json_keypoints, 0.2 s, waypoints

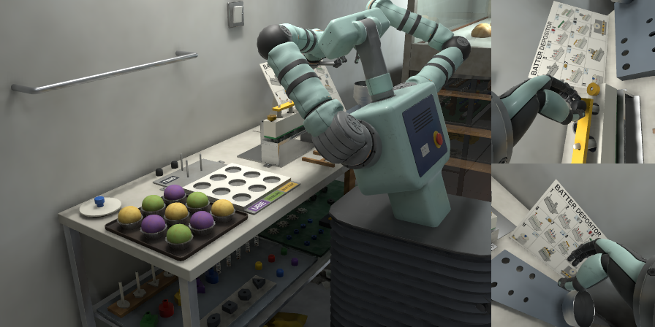R 421 -420 272, 0 0 -100, 100 -9 0, 35, tips 13 15 104, 20 63 105, 6 63 105. L 471 -163 200, 14 13 -98, -74 68 -2, 15, tips 12 -26 104, 21 -53 106, 5 -53 105. Base. Camera -374 1251 592, 57 -74 -37, -80 -60 -4
{"right": {"points": [421.5, -420.3, 391.8, 393.8, -417.2, 271.8, 449.0, -422.3, 271.7], "thumb": [12.6, 15.2, 104.5], "index": [19.9, 63.1, 105.2], "middle": [5.7, 63.1, 105.5]}, "left": {"points": [454.0, -179.0, 317.2, 458.4, -151.0, 199.3, 484.1, -174.6, 199.8], "thumb": [12.3, -25.5, 104.3], "index": [20.5, -53.1, 105.6], "middle": [5.2, -52.7, 104.7]}, "base": [0.0, 0.0, 0.000]}

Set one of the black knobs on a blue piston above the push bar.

{"right": {"points": [422.8, -420.3, 391.3, 394.6, -417.1, 271.4, 450.6, -422.3, 271.3], "thumb": [12.8, 14.5, 104.5], "index": [19.9, 62.9, 105.3]}, "left": {"points": [455.7, -179.4, 310.3, 464.2, -155.6, 192.5, 479.4, -169.6, 192.6], "thumb": [14.9, -44.9, 97.8], "index": [18.7, -43.6, 102.1], "middle": [4.7, -44.6, 101.7]}, "base": [0.0, 0.1, 0.000]}
